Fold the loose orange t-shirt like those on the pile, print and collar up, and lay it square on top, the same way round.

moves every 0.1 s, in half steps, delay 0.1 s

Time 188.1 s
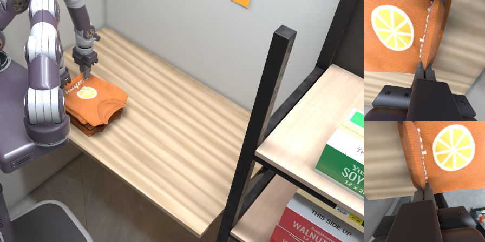C547 R412860608503600504581500441007e414741576 L433860637497600496419500559008e415739622

R501500498 L501498496
hold
R501498496
R501498496
L501498498
hold
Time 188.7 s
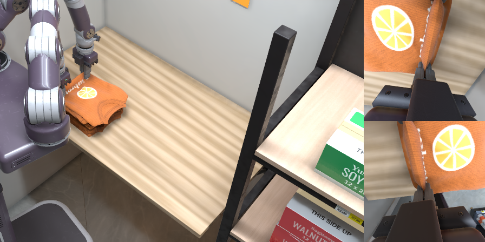C547 R412860608503600504581500441007e415741576 L433860637497600496419500559008e415739622

hold
R498498499
R496498499500502500500
R496500501500504500500 L499498498
R496500501 L498498499500498500500
R496498501500504500500
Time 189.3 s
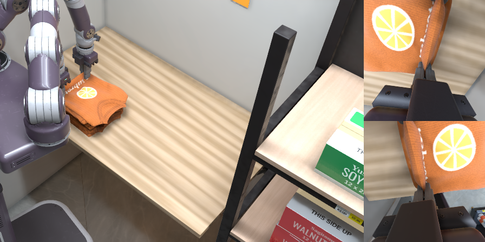C547 R412860609503600504580500440007e414741576 L433860637497600496419500559008e415739622

R496498499
R496500499502502501500 L499498498
R496500501502504501500
R494498500 L496498499
R494498500500504500500
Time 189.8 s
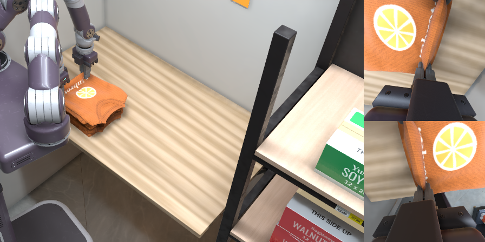C547 R411860609503600504578500438007e414742576 L433860637497600496418500558008e415739622

R496498501
R496498501500502500500 L499498498502498501500
hold
L499498498500500500500
hold
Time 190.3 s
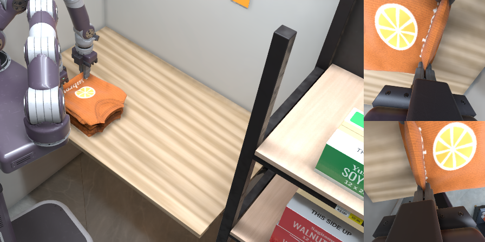C547 R410860610504600504578500437007e413742576 L432860638497600496418500557008e415739622

hold
R496498501500500500506 L496498501500498500510
R491498504500500500519 L491498504500496500518
R490498506 L488498507500496500500
R491500504500498500513 L488498505500496500514
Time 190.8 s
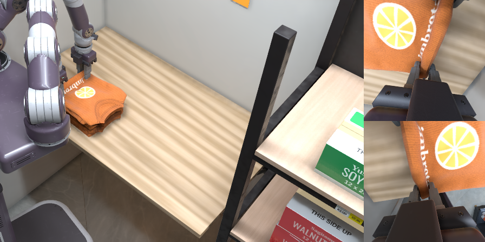C547 R409860611504600504578500437026e412742576 L432860638497600495417500556026e414739623

R491498504 L490498506500496500500
R493498502502498501513 L491498504502496501513
R493498502 L493496504502496501500
R494498500500498500514 L493496502500496500513
R496496501 L493496502
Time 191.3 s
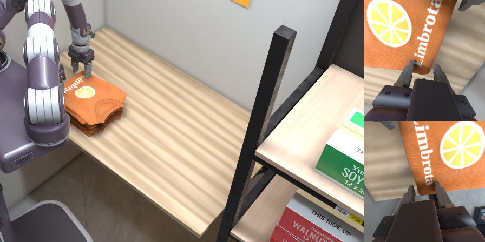C547 R407860612503600504579500438065e411743576 L429860641498600496415500552065e413738624

R498496501500500500503 L496496501500498500504
R498492499 L496492501
R498488499500498500504 L496488499500498500503
R498480499 L498480499
R499474498500498500503 L498474499502498501504
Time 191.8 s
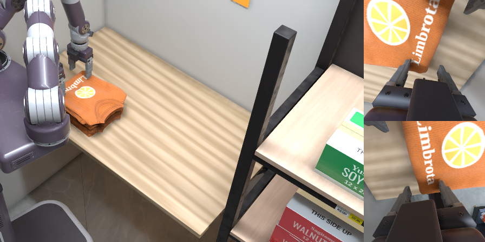C547 R406858613503600504579500439073e411742576 L428859641498600495414501551073e411737625

R499470498 L498468499
R499466498500500500504 L498466499500498500503
R498466499 L498466499
R498466499500498500500 L499466498
R501466498 L501466498
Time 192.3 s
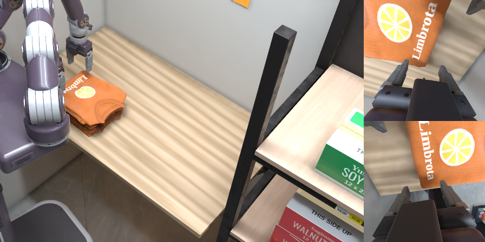C547 R406850613503600504580500439080e411736574 L427851642498600496413500550080e409731623

R501464496500498500504 L503466497499500502504
R503464495 L503464495
R506466493500498500500 L503464495
R506464493 L503462495500498500500
R506462491500498500504 L506462493500498500504
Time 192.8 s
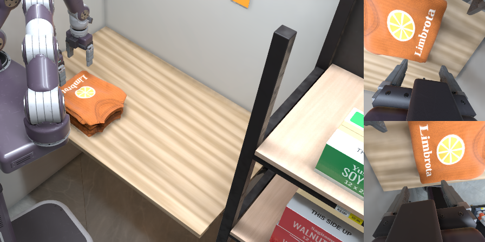C547 R407841613503600504581500441084e412729570 L428842641497600495413500550084e407724620

R509462490 L506462491
R511460490501498498500 L509460490
R513458489501498498500 L511458489
R514456487500498500504 L511456489498498501504
R514456485500498500500 L509456488
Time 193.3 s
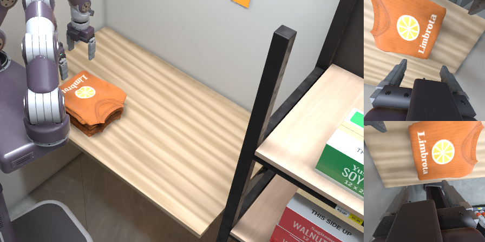C547 R409831610504600505582500442092e414721566 L430831639497600495413500549092e404717615

R514456487 L511456489
R514454485501498498500 L514456487
R514456487501496498500 L514456487
R511472490 L507472489
R503490495500500500500 L503488495
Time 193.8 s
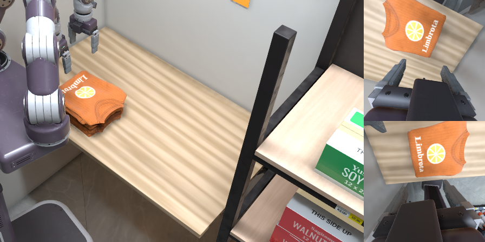C547 R413820607504600506583500444092e417713559 L433820637497600495412500548092e402711610

R501498498
hold
L499498498
hold
hold
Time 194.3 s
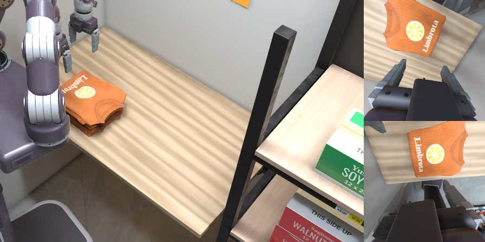C547 R413820607504600506583500444092e417712558 L433820637497600494412500548092e402711610

hold
hold
hold
hold
hold
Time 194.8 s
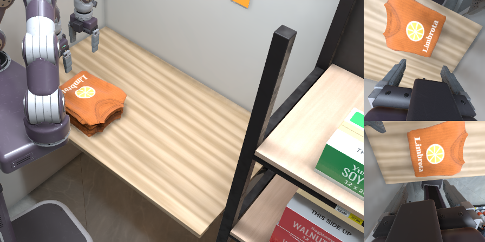C547 R413820607504600506583500444092e417712558 L433820637497600494412500548092e402711610

hold
hold
hold
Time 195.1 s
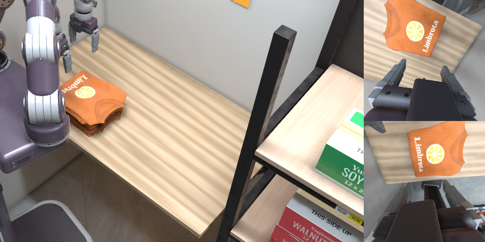C547 R413820607504600506583500444092e417712558 L433820637497600494412500548092e402711610

hold
hold
hold
hold
hold
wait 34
done
